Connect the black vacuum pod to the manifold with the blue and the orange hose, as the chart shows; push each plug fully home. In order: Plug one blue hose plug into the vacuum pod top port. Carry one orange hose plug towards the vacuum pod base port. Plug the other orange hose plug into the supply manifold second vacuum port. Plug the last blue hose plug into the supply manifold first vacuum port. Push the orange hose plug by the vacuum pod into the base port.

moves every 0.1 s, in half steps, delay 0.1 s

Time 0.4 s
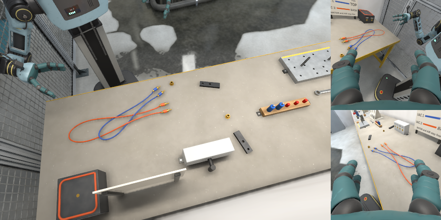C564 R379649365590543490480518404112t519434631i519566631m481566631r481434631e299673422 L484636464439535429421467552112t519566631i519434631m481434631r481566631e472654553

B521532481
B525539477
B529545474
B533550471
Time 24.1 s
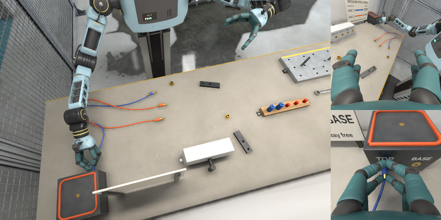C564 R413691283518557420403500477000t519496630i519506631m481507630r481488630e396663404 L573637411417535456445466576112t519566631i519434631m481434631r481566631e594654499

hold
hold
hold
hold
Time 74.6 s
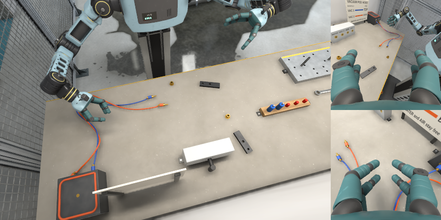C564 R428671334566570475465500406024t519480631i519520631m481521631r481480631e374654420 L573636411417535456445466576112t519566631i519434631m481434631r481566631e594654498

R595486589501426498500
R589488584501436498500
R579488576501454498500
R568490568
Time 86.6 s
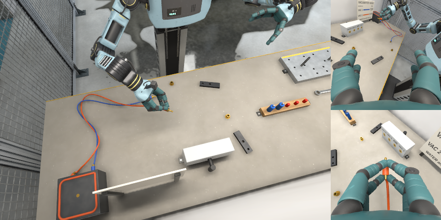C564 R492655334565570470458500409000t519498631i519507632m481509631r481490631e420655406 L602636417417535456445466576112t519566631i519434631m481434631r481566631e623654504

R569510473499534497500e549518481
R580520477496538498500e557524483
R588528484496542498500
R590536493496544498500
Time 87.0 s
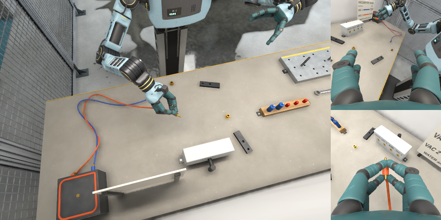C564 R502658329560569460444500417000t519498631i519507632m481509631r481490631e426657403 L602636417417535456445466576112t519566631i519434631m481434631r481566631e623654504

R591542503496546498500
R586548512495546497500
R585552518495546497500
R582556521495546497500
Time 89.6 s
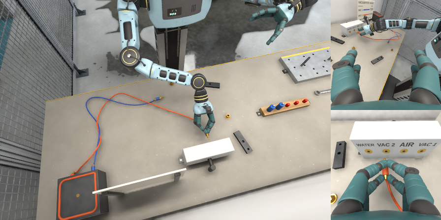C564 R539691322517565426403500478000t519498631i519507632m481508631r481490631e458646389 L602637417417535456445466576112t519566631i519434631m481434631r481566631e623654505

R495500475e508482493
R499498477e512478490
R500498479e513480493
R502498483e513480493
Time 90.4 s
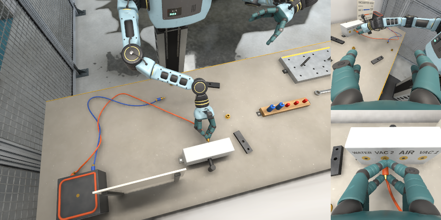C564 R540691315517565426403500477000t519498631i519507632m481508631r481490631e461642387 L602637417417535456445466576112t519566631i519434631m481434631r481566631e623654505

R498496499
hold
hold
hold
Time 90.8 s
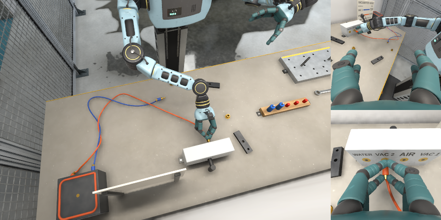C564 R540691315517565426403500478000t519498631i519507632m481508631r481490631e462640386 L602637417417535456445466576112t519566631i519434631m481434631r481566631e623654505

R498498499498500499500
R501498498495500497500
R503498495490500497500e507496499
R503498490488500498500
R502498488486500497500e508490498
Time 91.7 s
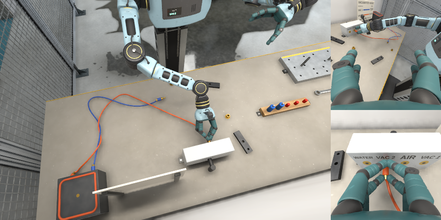C564 R541691313518559421403500477000t519498631i519507632m481508631r481490631e463639386 L602637417417535456445466576112t519566631i519434631m481434631r481566631e623654504

R500498479e515486497
R500498475e518484496
R499500472e517484498
R498500474e518484496
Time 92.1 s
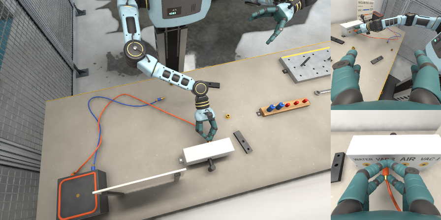C564 R541691312519558421403501477000t519498631i519507632m481508630r481490631e464637385 L602636418417535456445466576112t519566631i519434631m481434631r481566631e623654504

R498498483e510490498
R498498487
R498498492
R497498496
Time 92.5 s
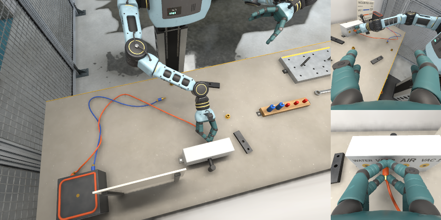C564 R541691311519558421403501477000t519498631i519507632m481508630r481490631e465635385 L602636418417535456445467576112t519566631i519434631m481434631r481566631e623654504

R497498501
R497498505
R496498507
hold
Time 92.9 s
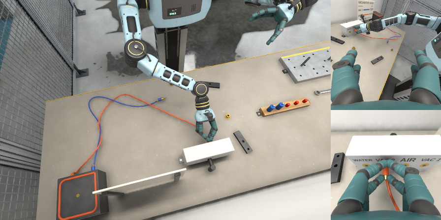C564 R541691312519558421403501477000t519498631i519507632m481508630r481490631e464635385 L602637417417535456445466576112t519566631i519434631m481434631r481566631e623654504

hold
hold
hold
R497498505t500520487i500467477m500470481r500530481
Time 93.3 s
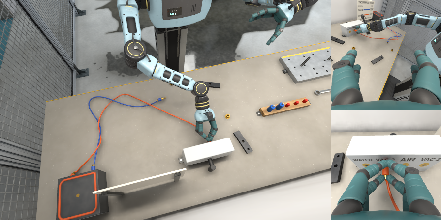C564 R541691312519557420403501477000t519498631i519507632m481508631r481490631e464635385 L602637417417535456445466576112t519566631i519434631m481434631r481566631e623654504

R497496510t500506494i500484489m500485491r500516491
R494482520t500488499i500505497m500504499r500497499
R489464533t500486500i500513499m500512500r500490500
R477440556500498500500t500485501m500513501r500488501
R463424569499494502500r500490501
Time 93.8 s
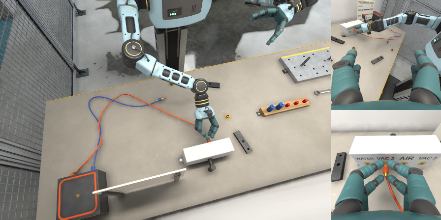C564 R540688315519557420403501477009t519487630i519513630m481513630r481486630e462634384 L602637417417535456445466576112t519566631i519434631m481434631r481566631e623654505

R445428577501476503500m500505501r500496501
R430440580502454505500m500501500
R415460579505438507500
R406478579505428507500
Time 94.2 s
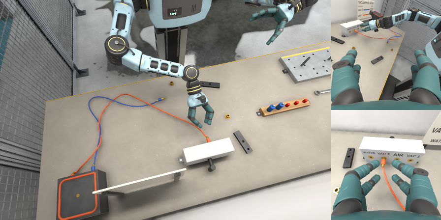C564 R533678326529557423407499464024t519480631i519520631m481521631r481479631e447628384 L603637417417535456445466576112t519566631i519434631m481434631r481566631e623654505

R400488578505426507500
R400496578505424507500e353448571
R398498577507422508500
R399500575507422508500
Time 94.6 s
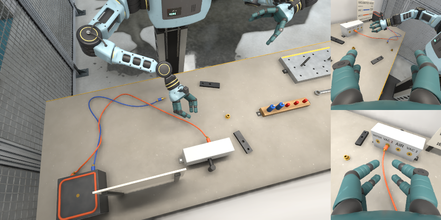C564 R519677338552561440427496432024t519480631i519520631m481521631r481480631e423622391 L602637417417535456445466576112t519566631i519434631m481434631r481566631e623654505

R405496567506428506500e415438575
R415494557504436502500e432464568
R420492552504440502500
R419494554504436502500
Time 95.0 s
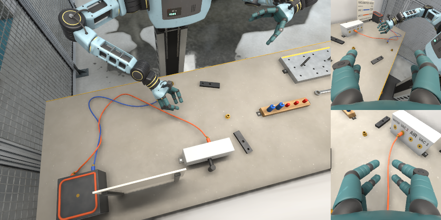C564 R504678348567566465457495410024t519480631i519520631m481521631r481480631e408612402 L602637417417535456445466576112t519566631i519434631m481434631r481566631e623654504

R414496563505430503500
R410496570505424503500
R412500571504424502500
R428512563504430502500
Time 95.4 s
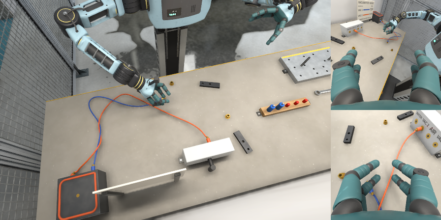C564 R491678358572569491490497401024t519480631i519520631m481521631r481480631e399617412 L602636417417535456445466576112t519566631i519434631m481434631r481566631e623654504

R443524556504438502500
R458534545505448503500e505534496 Le498500499
R474544536503460504500e506558497 Le498498499
R486550526503468504500e509580500
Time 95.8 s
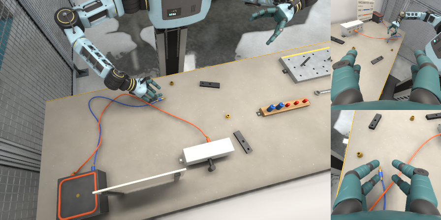C564 R483681366570570514522498402024t519480631i519520631m481521631r481480631e397619415 L602636417417535456445466576112t519566631i519434631m481434631r481566631e623654504

R493554521501478503500e512586504
R499556515e511580508
R503554511e511568508
R503538506
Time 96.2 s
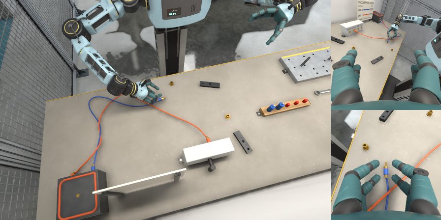C564 R482689369567570523534499406024t519480631i519520631m481521631r481480631e399631415 L602636417417535456445466576112t519566631i519434631m481434631r481566631e623654504

hold
hold
hold
hold
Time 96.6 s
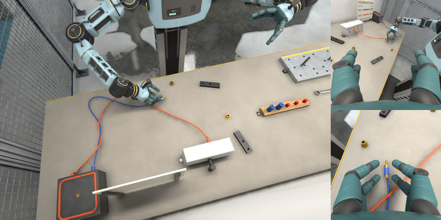C564 R482693370567570524534499406024t519480631i519520631m481521631r481480631e400636416 L602636417417535456445466576112t519566631i519434631m481434631r481566631e623654504

hold
hold
hold
R501500503
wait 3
R504512502503498499500t500502500i500498500m500498500r500503500
R508522502t500503499i500495499m500495499r500506498e513530498
R509532500t500511496i500484494m500484494r500517493e518546500
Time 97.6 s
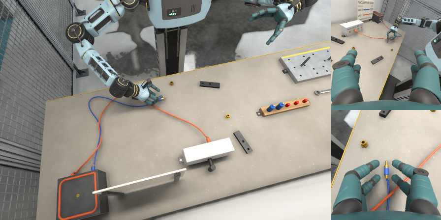C564 R482694370567570524534499406024t519480631i519520631m481520631r481480631e400637416 L602636417417535456445466576112t519566631i519434631m481434631r481566631e623654504

R506536501t500503499i500495499m500495499r500506498e519554508
R504534502t500509497i500486495m500486495r500514495e517552511
R501528503500500500500t500496502i500506503m500506503r500493503e516546513
R499518502
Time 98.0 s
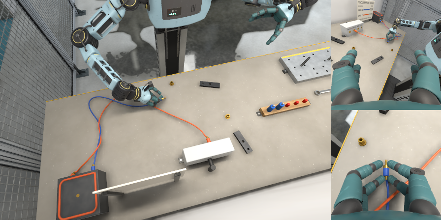C564 R484699370567570525535500406007t519487629i519510628m481511628r481491628e402644416 L602636417417535456445466576112t519566631i519434631m481434631r481566631e623654504

Rm500509504r500489504
hold
Rr500497501
Rm500503501
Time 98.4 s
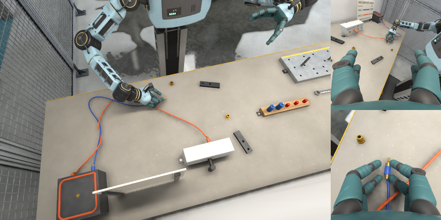C564 R484701370567570525535500406016t519484631i519515631m481515631r481484631e404647417 L602636417417535456445466576112t519566631i519434631m481434631r481566631e623654504

Ri500501500
Rt500504500i500495500m500497500r500504500
Rm500496500
hold
Rt500504500i500495500m500496500r500505500
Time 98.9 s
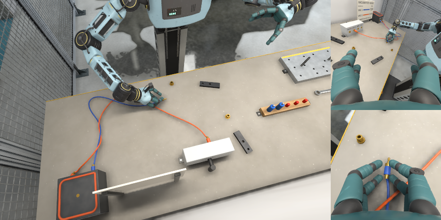C564 R484701370567570525535500406010t519487631i519512631m481513631r481486631e404647417 L602637417417535456445466576112t519566631i519434631m481434631r481566631e623654504

Rt500504500i500495500m500496500r500504500
Ri500495500m500495500r500504500
Rt500504500i500495500m500495500r500501500
Rt500504501i500495500m500500499r500499500
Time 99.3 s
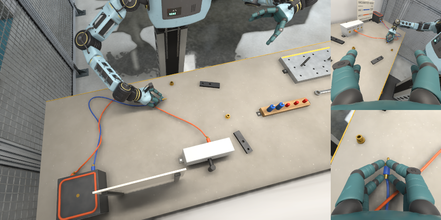C564 R484701370567570525535500406001t519491631i519507631m481512631r481489631e404647417 L602636417417535456445466576112t519566631i519434631m481434631r481566631e623654504

Ri500495500r500500499
Rt500505500i500494500
Rt500507499
Rt500504499i500496498
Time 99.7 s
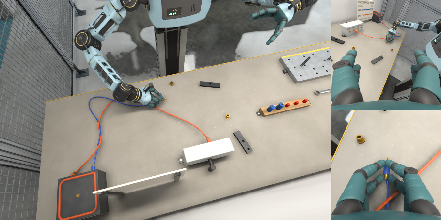C564 R484701370567570525535500406000t519493632i519506633m481512631r481488631e404647417 L602637417417535456445466576112t519566631i519434631m481434631r481566631e623654504

Rt500509496i500487493m500490497r500510497
Rt500517491i500474485m500478490r500522490
Rt500524484i500464474m500468480r500532480
Rt500525484i500463472m500467478r500533478
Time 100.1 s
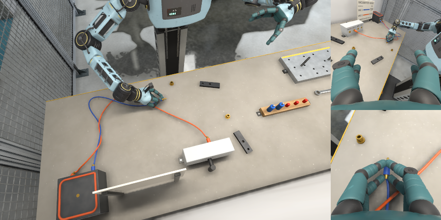C564 R484701370567570525535500406000t519495632i519505632m481511630r481491630e404647417 L602636417417535456445466576112t519566631i519434631m481434631r481566631e623654504

Rt500524484
R499498502t500523485
R499486502
R499470502
R500446500500502500500
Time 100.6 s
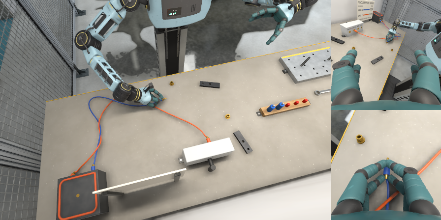C564 R484701370567570525535500406000t519496631i519505632m481511630r481491630e404647417 L602637417417535456445466576112t519566631i519434631m481434631r481566631e623654504

R504428497500506500500
R507414490500516500500
R513408484500526500500
R518406475500534500500
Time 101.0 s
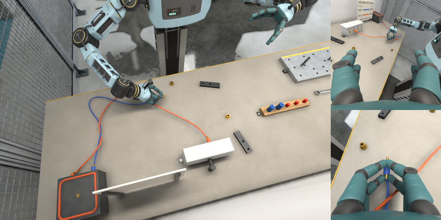C564 R484691369567570523532500405000t519496631i519505632m481511630r481491630e402644417 L602636417417535456445466576112t519566631i519434631m481434631r481566631e623654504

R523406469501538498500
R526408464501540498500m500467478
R530410461501540498500
R531412460500540500500
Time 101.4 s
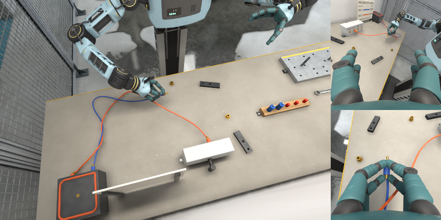C564 R487677364570570510514501401000t519496631i519505632m481511630r481491630e400639417 L602636417417535456445466576112t519566631i519434631m481434631r481566631e623654504

R531414460498540499500
R529418463498538499500
R525426466498534499500
R521438473499528497500
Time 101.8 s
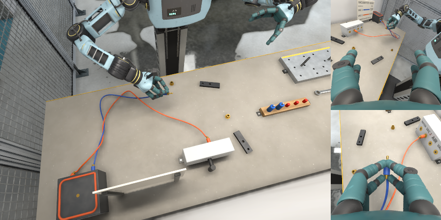C564 R492665358571571496493501400000t519496631i519505632m481511630r481491630e401637415 L602636417417535456445466576112t519566631i519434631m481434631r481566631e623654504

R517452477499522497500
R509468487
R504482493500508500500
hold
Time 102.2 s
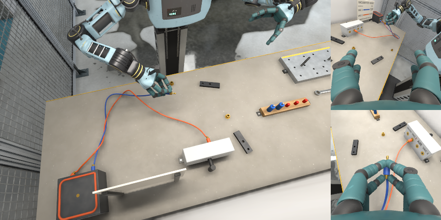C564 R495656353570570486480501402000t519496631i519505632m481511630r481491630e402636412 L602636417417535456445466576112t519566631i519434631m481434631r481566631e623654504

hold
hold
hold
hold
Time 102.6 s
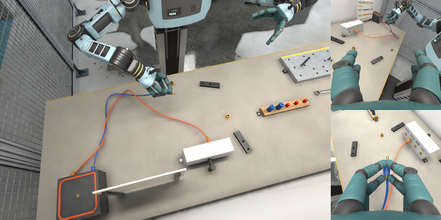C564 R495655353570570485479501402000t519496631i519505632m481511630r481491630e403636411 L602636417417535456445466576112t519566631i519434631m481434631r481566631e623654504

Rr500531479
hold
hold
R506500492498506499500
R514500482498514499500
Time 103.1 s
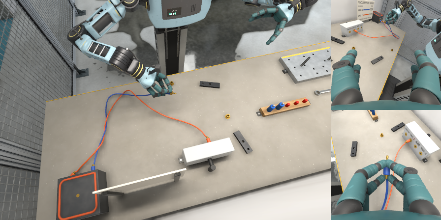C564 R495655353570570485479501402000t519496631i519505632m481511630r481492630e403636411 L602636417417535456445466576112t519566631i519434631m481434631r481566631e623654504

R524500468498524499500
R532498456498532499500
R537500447496538498500
R541502445496542498500
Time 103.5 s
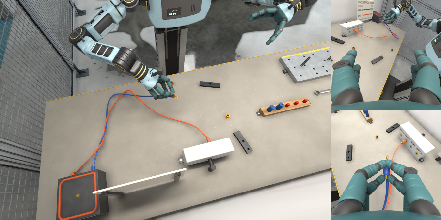C564 R498656349568570478469500405000t519496631i519505632m481511630r481492630e405638409 L602636417417535456445466576112t519566631i519434631m481434631r481566631e623654504

R542506443496544498500
R542510443496544498500
R541518445496546498500
R538526446495546497500
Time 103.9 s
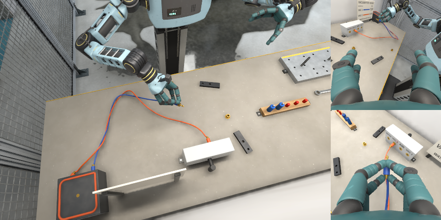C564 R505657339562569464450500414000t519496631i519505632m481511630r481492630e412641403 L602636417417535456445466576112t519566631i519434631m481434631r481566631e623654504

R534538453495546497500
R530550461495544497500
R521560473496544498500
R513568484496544498500
